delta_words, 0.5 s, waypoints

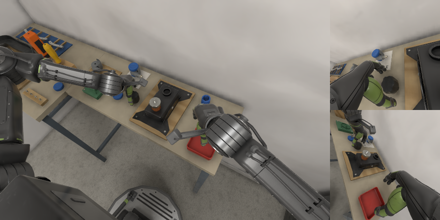R 70 508 231, 1 100 0, -8 0 100, 76, tips 15 1 125, 24 93 126, 6 92 125, -10 40 66, -21 39 59. L -199 616 462, 0 100 -1, 4 -1 -100, 83, tips 15 2 124, 24 -96 126, 6 -96 125, -10 -40 65, -22 -40 58. Base. Camera 664, -7 85 51, 100 8 0

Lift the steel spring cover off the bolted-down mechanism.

R left 1 close 1t500500500i500499500m500500500r500500500l500500500 L right 45 up 78 near 37 cw 10 open 1t500501500i500499500m500499500r500500501l500501501 B500500500
